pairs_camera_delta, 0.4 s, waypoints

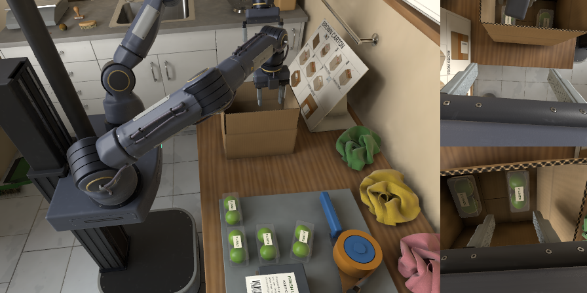R 173 -159 1029, 9 70 71, 99 -12 0, 60. L 152 -363 1064, 6 92 39, -100 8 -2, 110. Base. Camera 1657, -5 -71 -71

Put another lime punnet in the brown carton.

R: position x=-14 y=-18 z=-86 rotation rx=-0.3 ry=-1.7 rz=+1.8 grip=+3 | L: position x=+0 y=+0 z=+0 rotation rx=+0.1 ry=+0.0 rz=+0.0 | base forward=+0 left=+0 turn_left=+0.0
